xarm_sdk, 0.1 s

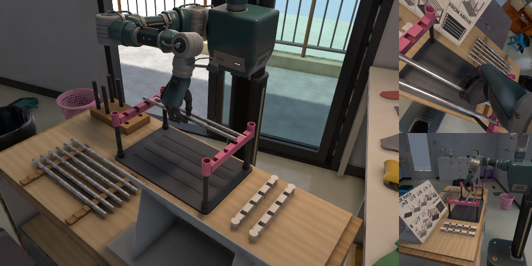R 405 61 969, -37 2 -93, 92 -7 -37, 9, tips 14 33 125, 24 57 126, 6 58 125, -10 42 61, -21 40 55. Base. Camera 1083 635 1536, -65 -49 -58, -62 79 2
arm.set_servo_cartesian([405.4, 61.4, 969.3, -158.0, 0.5, 86.0])
arm.set_gripper_position(84)
arm.move_thumb(13.9, 33.0, 124.7)
arm.move_index(23.7, 56.7, 126.1)
arm.move_middle(6.1, 58.2, 125.4)
arm.move_ring(-9.6, 41.5, 60.8)
arm.move_little(-21.0, 40.1, 54.9)
base.move(0.0, 0.0, 0.0)

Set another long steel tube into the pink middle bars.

arm.set_servo_cartesian([405.4, 63.2, 965.0, -158.1, 0.7, 86.0])
arm.set_gripper_position(0)
arm.move_thumb(15.6, 39.1, 123.1)
arm.move_index(23.6, 53.0, 124.3)
arm.move_middle(6.3, 56.0, 125.1)
arm.move_ring(-9.7, 41.7, 60.7)
arm.move_little(-20.6, 40.1, 54.7)
base.move(0.0, -0.1, 0.0)
